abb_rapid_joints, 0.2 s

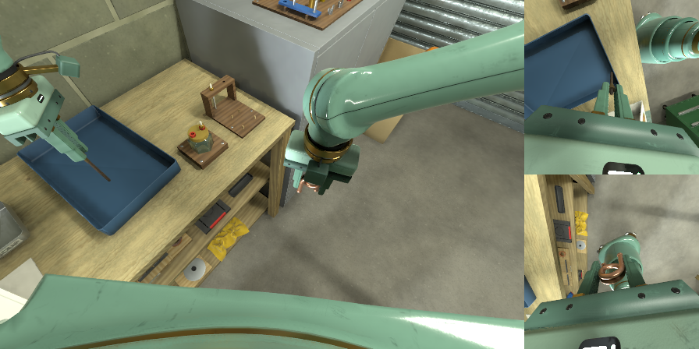R joints 106 24 -112 120 114 -83 132, 355 -70 174, 0 1 -100, -24 -97 -1, 40. L joints 73 82 -65 118 136 -115 8, 355 375 233, -9 -13 -99, -91 -39 14, 11. Torso joints 375. Base. Camera 122 6 576, 52 5 -85, 9 -100 0
T_ROB_R: MoveAbsJ [106.3,23.9,-111.8,120.4,113.7,-82.6,132.1], vmax, fine, tool0;
T_ROB_R: g_MoveTo 40.3;
T_ROB_L: MoveAbsJ [73.1,81.8,-65.1,118.3,136.0,-114.7,7.7], vmax, fine, tool0;
T_ROB_L: g_MoveTo 11.0;
Set_torso [374.6];
Set_base [0.0,0.0,0.0];

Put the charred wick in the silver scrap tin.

T_ROB_R: g_MoveTo 30.2;
T_ROB_L: MoveAbsJ [70.5,88.0,-64.1,114.4,138.0,-114.0,-11.5], vmax, fine, tool0;
T_ROB_L: g_MoveTo 0.3;
Set_base [-0.1,0.1,0.0];
